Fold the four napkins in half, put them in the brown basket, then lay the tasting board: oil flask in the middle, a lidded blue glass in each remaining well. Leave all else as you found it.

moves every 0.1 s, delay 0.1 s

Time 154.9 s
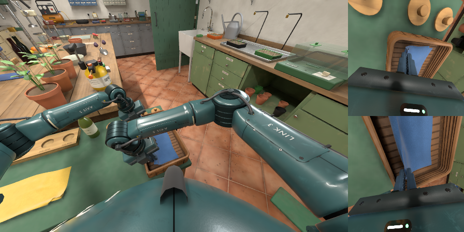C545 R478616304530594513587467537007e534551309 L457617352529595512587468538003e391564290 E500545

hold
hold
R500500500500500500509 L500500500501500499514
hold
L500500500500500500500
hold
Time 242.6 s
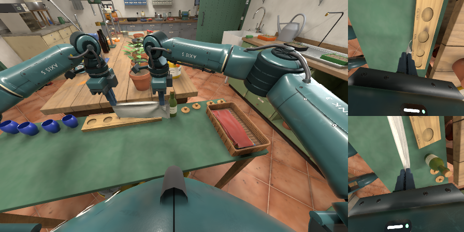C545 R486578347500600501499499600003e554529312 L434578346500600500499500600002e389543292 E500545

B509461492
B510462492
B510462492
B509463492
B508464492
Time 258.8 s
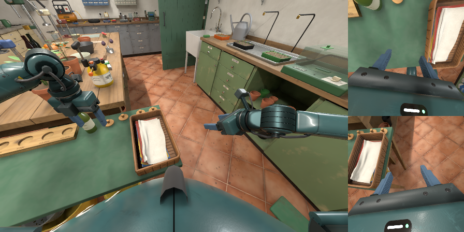C545 R541589332458567561583500556075e628538261 L422582320501600500600499501075e370542268 E500545

R511499504502500502500 L499499496500501501500
R506500502501500501500 L499500498
R502500501
hold
hold
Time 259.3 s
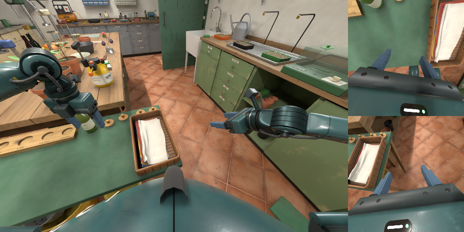C545 R545588334456564563582500557078e629538257 L422582319500600500600500500078e370542267 E500545

B500502501
B501507503
B501513506
B502520510
L499500500 B503525513
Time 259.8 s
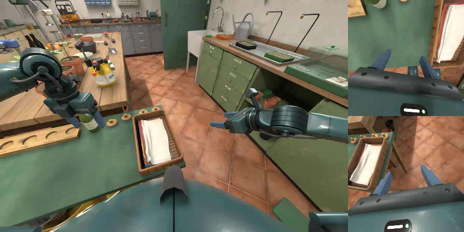C545 R545588334456564563582500557078e629538257 L422581319500600500600500500078e369542267 E500545

B503530515
B503533516
B503533516
B503532516
B503530515
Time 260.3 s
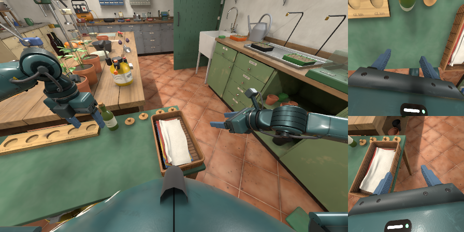C545 R545588334456564563582500557078e629538257 L422582319500600500600500500078e370542267 E500545

B502527513
B502521510
B502515507
B501509505
hold
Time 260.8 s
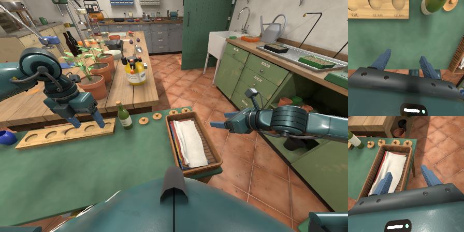C545 R545588334456565563582500557078e630538257 L422582319500600500600500500078e370542267 E500545

hold
B500501500
B500503501
B501504502
B501504502
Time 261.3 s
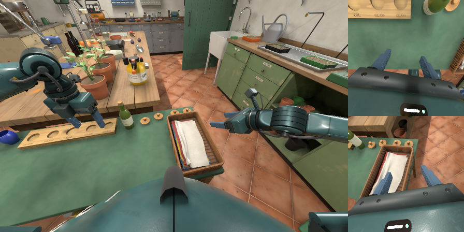C545 R545588334456564563582500557078e629538257 L422582319500600500600500500078e370542267 E500545

B501505502
B500506503
B500507504
B501508504
B501508504
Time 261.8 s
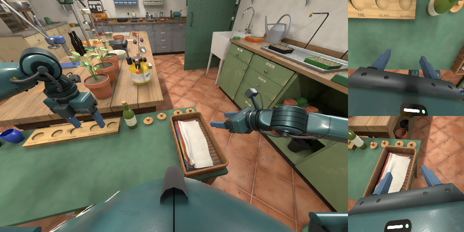C545 R545588334456564563582500557078e629538257 L422581319500600500600500500078e370542267 E500545

B501508504
B501509504
B501510504
B501510505
B501510505
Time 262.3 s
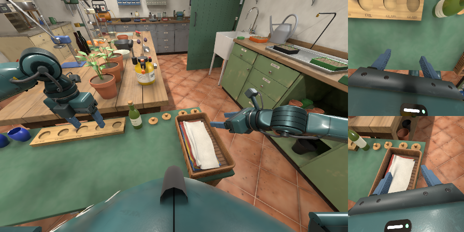C545 R545588334456564563582500557078e629538257 L422582319500600500600500500078e370542267 E500545

B501510505
B501510505
B501511505
B501511505
B501510505
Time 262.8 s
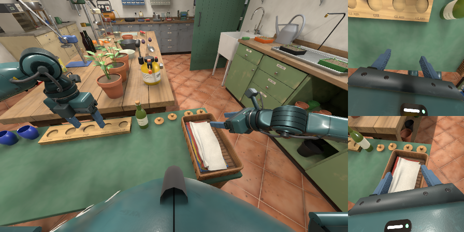C545 R545588334456564563582500557078e629538257 L422582319500600500600500500078e370542267 E500545

B501510506
B501510505
B501510505
B501509504
B501509504
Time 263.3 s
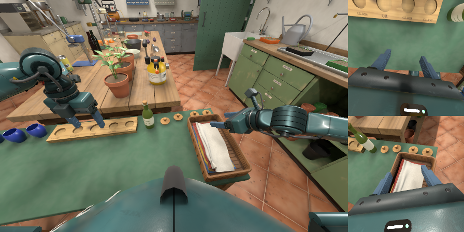C545 R545588334456564563582500557078e630538257 L422582319500600500600500500078e370542267 E500545

B501508504
B501507504
B501507503
B501506503
B500505503
